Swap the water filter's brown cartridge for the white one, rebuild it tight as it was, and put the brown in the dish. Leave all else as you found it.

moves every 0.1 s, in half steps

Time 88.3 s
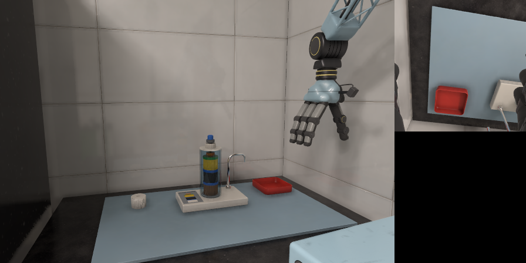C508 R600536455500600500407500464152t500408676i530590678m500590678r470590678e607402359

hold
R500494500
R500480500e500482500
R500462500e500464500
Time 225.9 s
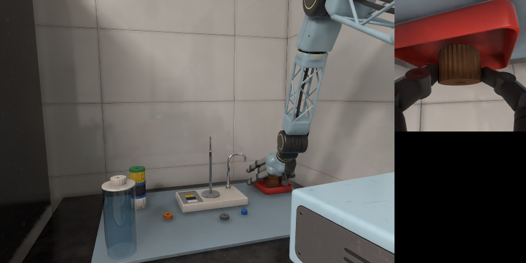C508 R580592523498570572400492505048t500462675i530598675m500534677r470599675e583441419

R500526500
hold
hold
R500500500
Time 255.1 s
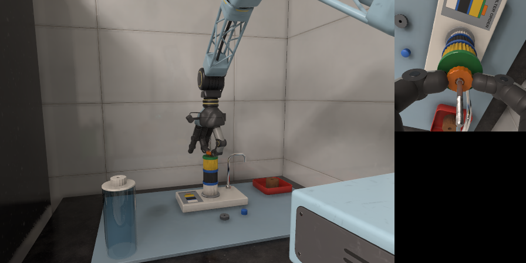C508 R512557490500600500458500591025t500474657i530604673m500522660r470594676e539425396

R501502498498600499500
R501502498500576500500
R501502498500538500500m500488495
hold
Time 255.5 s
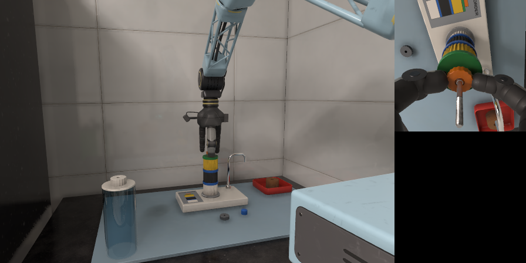C508 R512557490500600500501500600025t500474657i530604673m500522660r470594676e534427394

R500502500500500500500
hold
hold
R501502498500498500500t500505498i500502498m500491496
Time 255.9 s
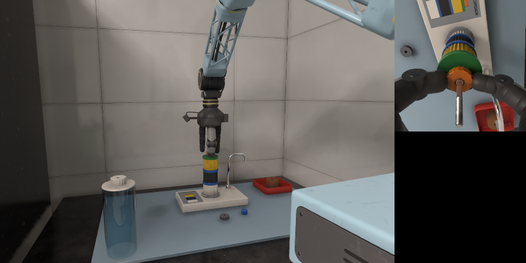C508 R512557490500600500500500600025t500474657i530604673m500522660r470594676e533427394

R501502498500496500500t500501499i500501500m500497499
R501502498500494500500t500499500m500500501
R500502500500490500500i500502499m500501500
R500502500500480500500t500499500
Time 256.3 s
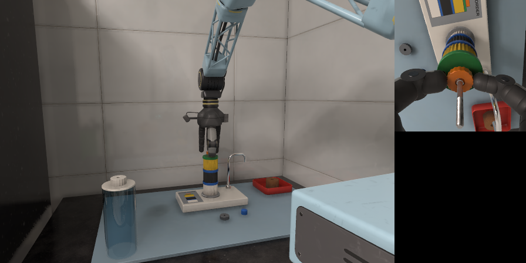C508 R512557490500600500495500600028t500473657i530605672m500524661r470594676e534427394

R500500500500464500500t500498500i500499501m500501499
R500498500500436500500t500496500i500501500m500503499r500502499
R500498500500410500500t500495500m500505499
R500500500500396500500t500497500m500503500e535494516
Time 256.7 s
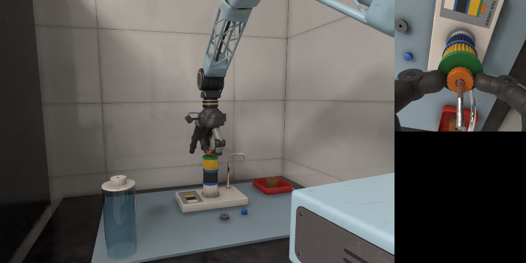C508 R512557490500600500457500590033t500470657i530604672m500527660r470595675e538426396

R500500500500394500500i500509494r500512494
R500500500500396500500i500514490r500516491
R500498500500396500500t500500501i500515489r500521488
R502500501498396499500i500509493r500517488
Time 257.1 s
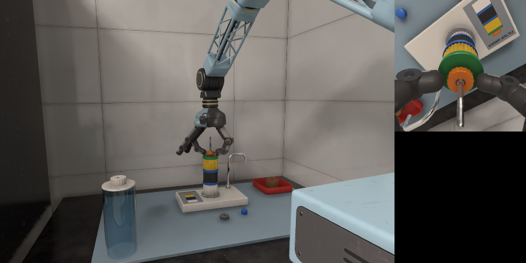C508 R512557490500600500404500529036t500469657i530619662m500528660r470615665e546425399

R501500498498394499500i500507494r500512491
R500500500500394500500i500504496r500506495
R500500500499396502500
R500500500499396502500i500503497e535502516
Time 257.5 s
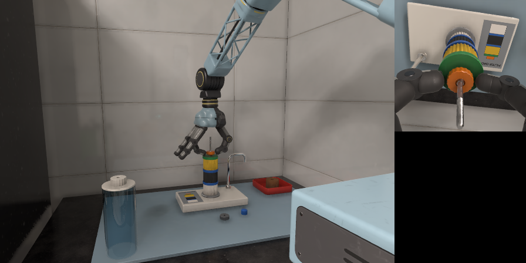C508 R512557490500600500409500458036t500469658i530620661m500528660r470622659e555425403

R500500500500396500500i500503497r500504497
R500500500500396500500i500503497
R501500498500398500500i500503497
R502500501500400500500i500503497
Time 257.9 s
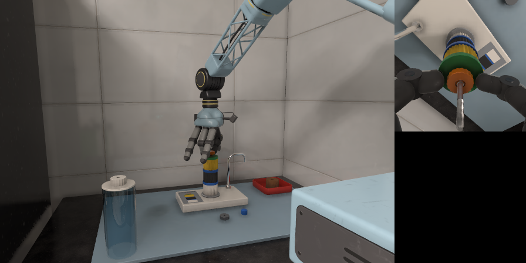C508 R512558490501600500460500408036t500469658i530619662m500528660r470624657e562426406

R500498500500400500500i500503497
R498498499500400500500
R500500500500400500500i500503497
R500502500499402502500i500503497
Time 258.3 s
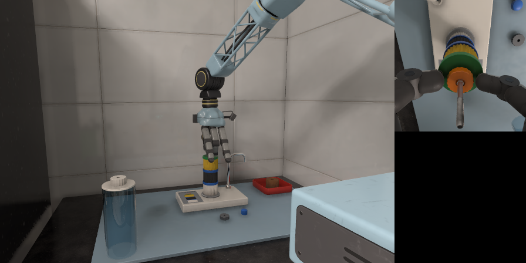C508 R512557490501600500529500404036t500469658i530617663m500528660r470625657e570428410

R500500500499432502500i500503497
R502500501500470500500
Ri500505496
Ri500506495
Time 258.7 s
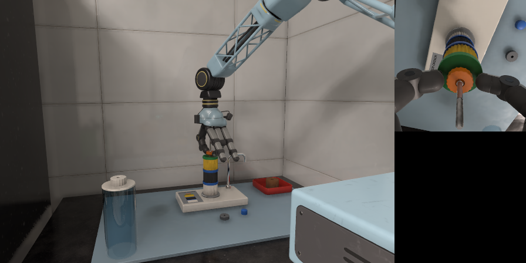C508 R512557490500600500549500413036t500469658i530617664m500528660r470625657e573430411

R500500500
Rt500503500i500507494m500497500
R500498500500502500500t500505500m500495500
R500500500500504500500t500505500e509506505
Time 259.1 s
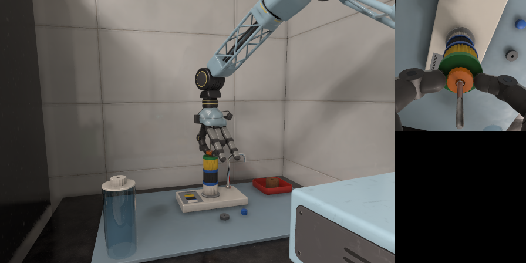C508 R512557490500600500548500412030t500472658i530623659m500525660r470625657e573430411

R500500500500506500500t500504500m500495500e515508506
R500500500499512502500t500499499m500498499e513506506
R500500500500524500500t500502498i500498502m500493497r500495504
R500500500500542500500t500506496i500494505m500488494r500493506
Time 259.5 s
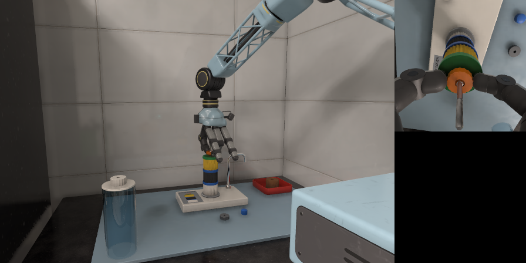C508 R512558490500600500537500407028t500473657i530624658m500524660r470623659e575430412

R498500499500568500500t500508496i500490508m500486493r500493506
R498500499500590500500t500508497m500486494r500492506
R500498500500600500500i500492506r500492506
R500498500500600500500i500492505r500492506
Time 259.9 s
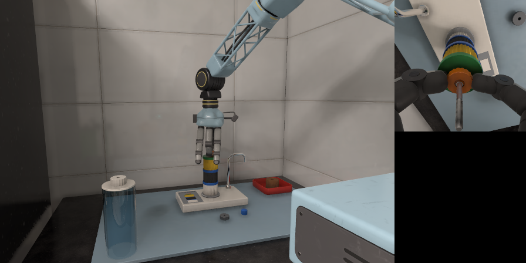C508 R512558490500600500477500403025t500474657i530613666m500522659r470613666e569428409

R500498500500602500500i500492505r500492505
R499500502500604500500t500508497i500492505r500492505
R499500502500604500500i500492505r500492505
R500500500500604500500i500492505r500492505
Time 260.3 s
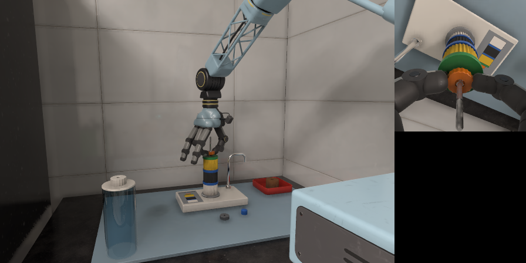C508 R512558490500600500424500435024t500475657i530605672m500522659r470605671e561426406

R500500500500604500500i500493503r500492504
R500500500498604499500
R502500501498604499500
R502500501500604500500i500497501r500497501
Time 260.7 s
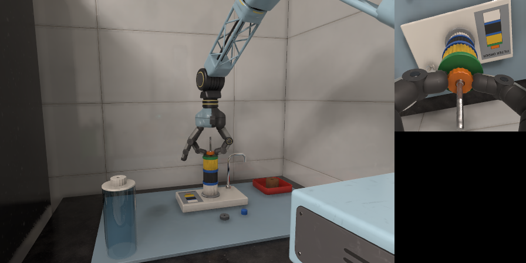C508 R511558490500600500401500511024t500475657i530598675m500522659r470597675e554425403

R500500500501604498500
R502500501501604498500
R502500501500604500500
R500500500500604500500
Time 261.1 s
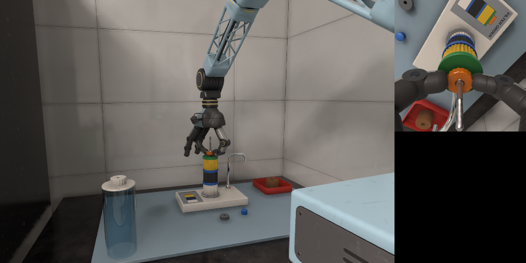C508 R511558490500600500427500568024t500475657i530595676m500522659r470595676e545425399

R502500501500604500500
R502500499500604500500e453506481
R501500498500592500500
R501500498500556500500
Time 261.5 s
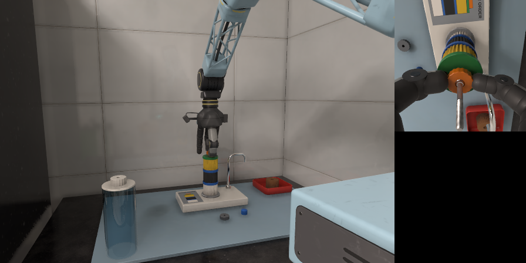C508 R511558490500600500494500600024t500475657i530595676m500522659r470595676e537426396

R502500499500522500500
hold
hold
R500500500500500500500
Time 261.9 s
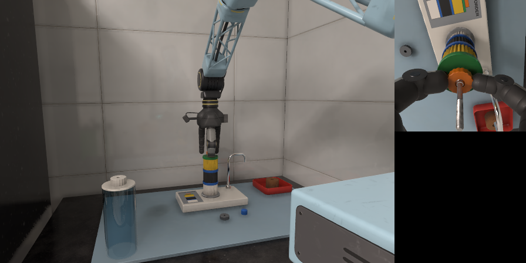C508 R511558490500600500499500600024t500475657i530595676m500522659r470595676e536426395

hold
hold
hold
R501500498500496500500t500505498m500489496
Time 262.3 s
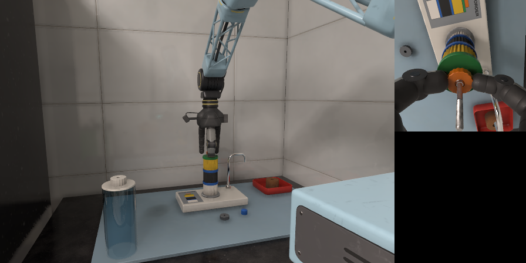C508 R511558490500600500499500600024t500475657i530595676m500522659r470595676e536426395

R502500499500494500500t500502500m500496499
R502500499500492500500t500499500m500499500
R501500498500490500500m500500499
R500500500500480500500t500499499m500500499
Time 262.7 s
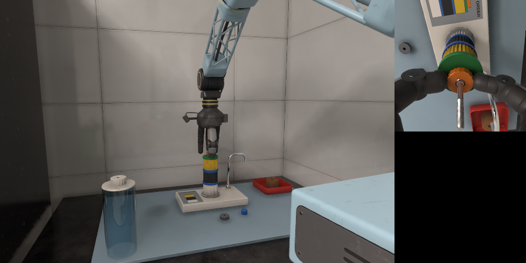C508 R511558490500600500493500600028t500473657i530595676m500524660r470595676e536426395

R500500500500464500500t500499500m500500499
R502500501500436500500t500497500m500502500
R501500498500412500500t500495500m500504500
R501500498500398500500
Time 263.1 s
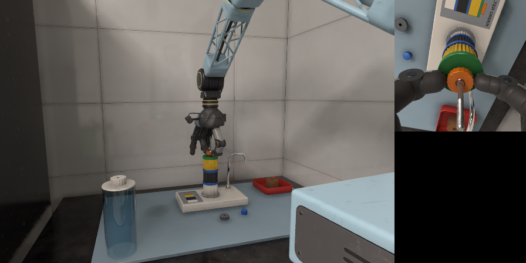C508 R512558490500600500447500585033t500470657i530595676m500527660r470595676e541425397

R500500500500396500500t500498500
R500500500500396500500i500513493r500513493
R500500500500396500500i500520489r500517491
R500500500500396500500r500517490
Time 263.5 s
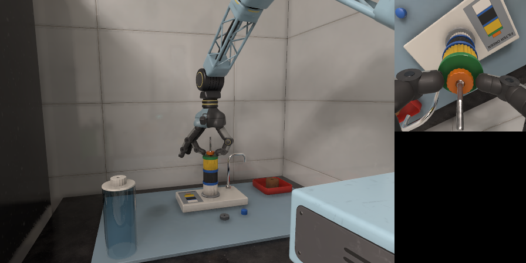C508 R511558490500600500407500537036t500469657i530605671m500528660r470605671e549425401

R500498500500396500500t500500501i500514490r500515489
R500500500498396499500i500511491r500513490
R500500500498396499500i500509493e535506518
R500500500500396500500i500506495
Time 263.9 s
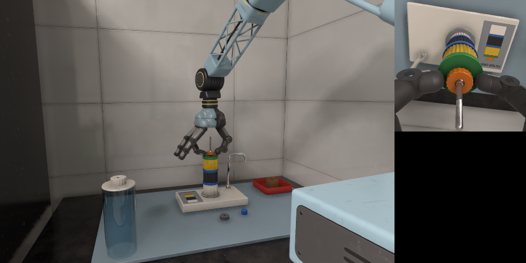C508 R511558490501600500410501457036t500469658i530623658m500528660r470622659e557425405

R500500500499396502500r500503498
R502500499500396500500i500501499r500502498
R502500501500396500500
R498498499500396500500
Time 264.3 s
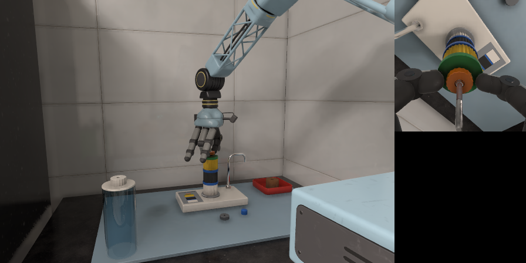C508 R511558490500600500462500407036t500469658i530625657m500528660r470621660e565427408

R498498499500398500500r500504496
R500500500500400500500r500505496
R500502500499402502500
R500500500499406502500r500504496
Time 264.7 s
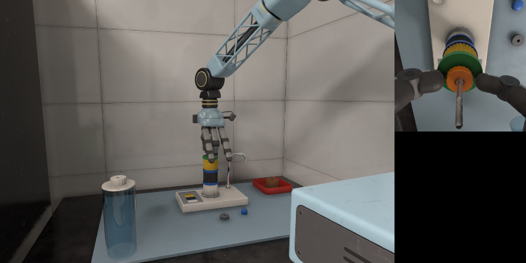C508 R511558490500600500523500403036t500469658i530625657m500528660r470623658e573430412

R500500500500436500500r500501499
R500500500500472500500
hold
hold
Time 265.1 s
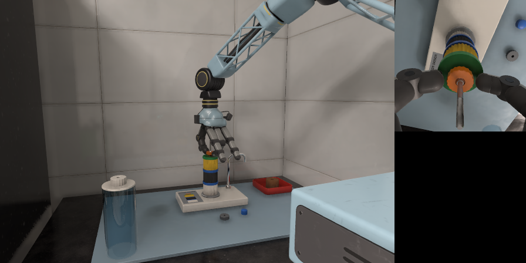C508 R511558490500600500550500413036t500469658i530625657m500528660r470625657e577431413

R500500500500504500500t500502500m500499501
Rt500505500m500496501
R499500498500506500500t500505500
R502500501500508500500t500504500m500495500
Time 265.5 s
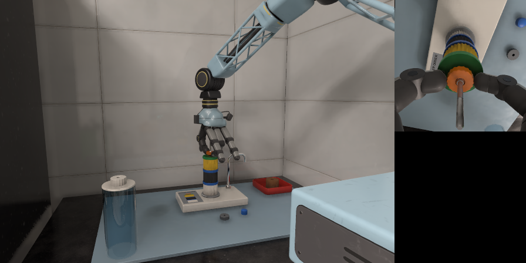C508 R511558490500600500547500412030t500472658i530625657m500525661r470625657e576431413

R502500501500520500500t500503500m500496500
R500500500500536500500t500501499i500498502m500495498r500498501
R500500500500562500500t500503497i500493506m500491495r500494505
R500500500500584500500t500507496i500493506m500486493r500493506
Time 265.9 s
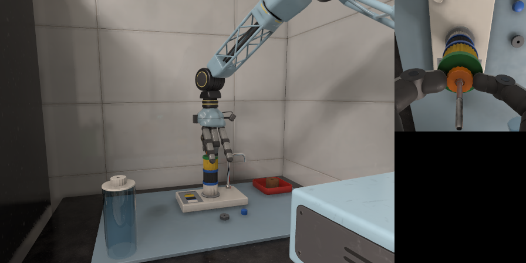C508 R511558490500600500517500401027t500473657i530621660m500523660r470621660e574430412

R500500500500598500500i500492506r500492506
R502498501500604500500t500508497i500492506m500486494r500492506
R502498501500604500500t500509497i500492506m500486494r500492506
R502498501500604500500i500492505r500492505e454488479
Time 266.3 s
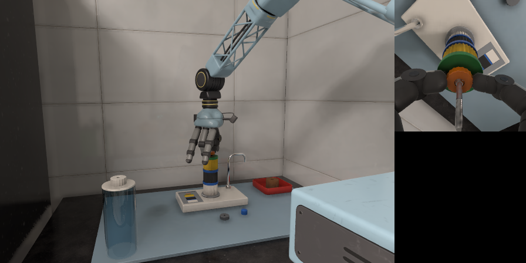C508 R511558490500600500448500415026t500474657i530612667m500523660r470612667e566427408

R502498501500604500500i500492505r500492505
R502498499500604500500i500492505r500492505
R502498499500604500500i500492505r500492505
R502500499498604499500i500492505r500492505
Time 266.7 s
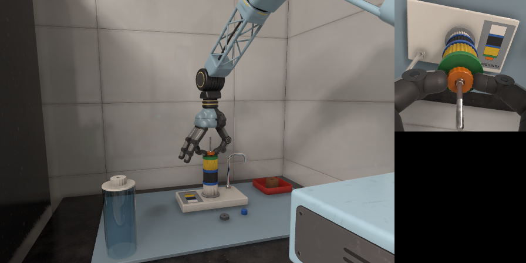C508 R511558490500600500404500471026t500474658i530602673m500523660r470602673e558425405

R502500499498604499500
R502500499500604500500
R501500498500604500500
R501500498500604500500
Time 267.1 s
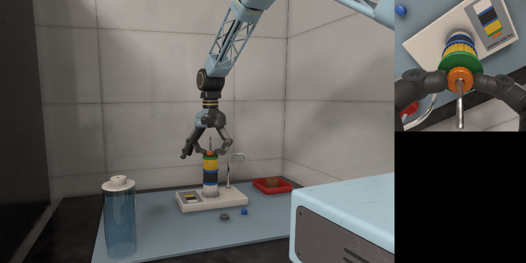C508 R512558490500600500409500542025t500474658i530598675m500523660r470598676e550425401

R501500498501604498500
R501500498501604498500
R501500498500604500500
R501500498500604500500
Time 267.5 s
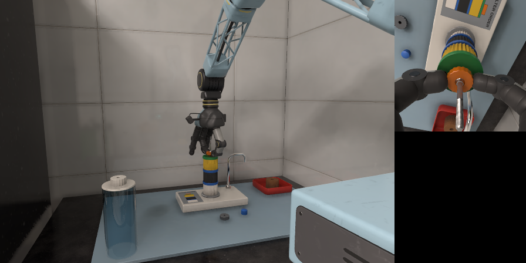C508 R512558490500600500460500592025t500474658i530598675m500523660r470598676e542425398

R501500498500598500500
R498500499500564500500
hold
hold
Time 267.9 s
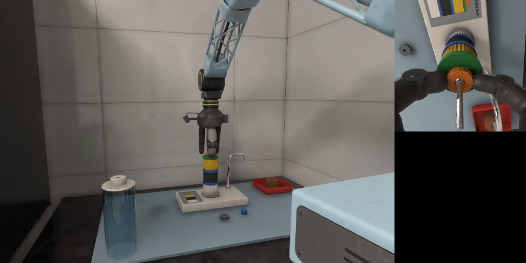C508 R512558490500600500497500600025t500474658i530598675m500523660r470598676e537426396

hold
Rt500504498m500492497
R500500500500496500500t500499500m500499500
R500500500500494500500m500501500
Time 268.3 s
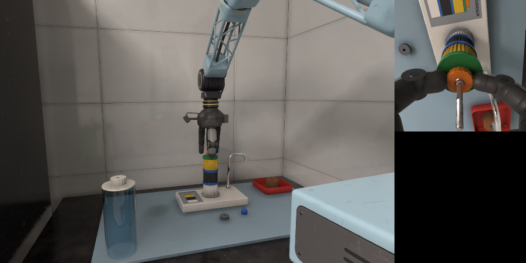C508 R512558490500600500495500600027t500473658i530598675m500524660r470598676e537426396

R500500500500490500500
R500500500500480500500t500499500m500501500e500500500
R500500500500464500500
R501500498500436500500t500496500m500504500
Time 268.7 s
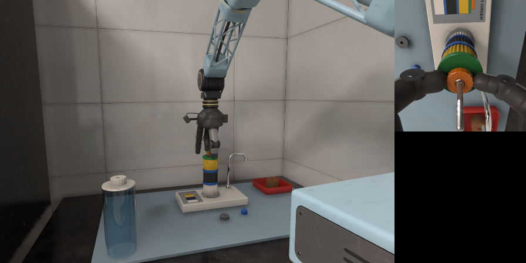C508 R511558490500600500482500598029t500472658i530598675m500525661r470598676e538426396

R500500500500412500500t500496500m500503500
R502498501500398500500t500497500i500503498m500503500r500503498
R500500500500396500500t500499500i500514492r500514492
R500500500500396500500i500516490r500520487
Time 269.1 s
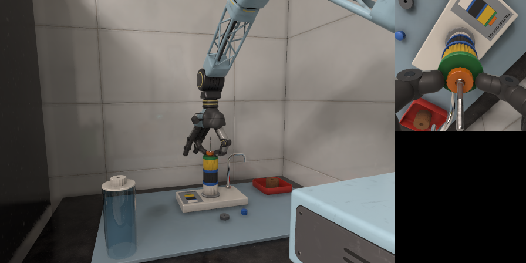C508 R512558490500600500420500560036t500469657i530606671m500528661r470606671e546425399

R500500500500396500500i500515490r500519487
R500498500500396500500r500513490
R500500500500396500500i500507494r500508493
R502500501500396500500r500505496
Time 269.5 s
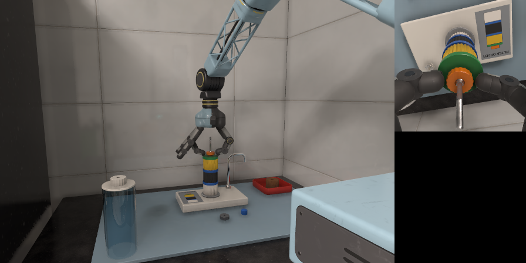C508 R511558490500600500400500491036t500469657i530613666m500528661r470621660e554425403

R502500501500396500500r500503497
R501500498500396500500i500506495r500504496
R499500498500396500500r500502498
R500500500500398500500i500513489
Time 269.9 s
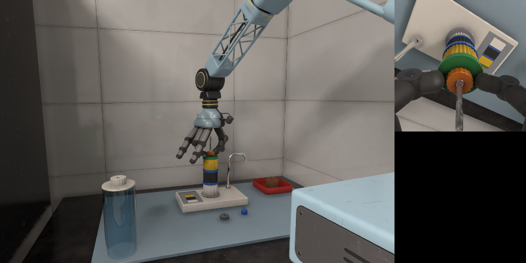C508 R511558490500600500432500427036t500469657i530615666m500528661r470625657e562426407

R500498500500398500500e533508515
R500500500500398500500
R500500500500398500500i500504496
R500502500500400500500
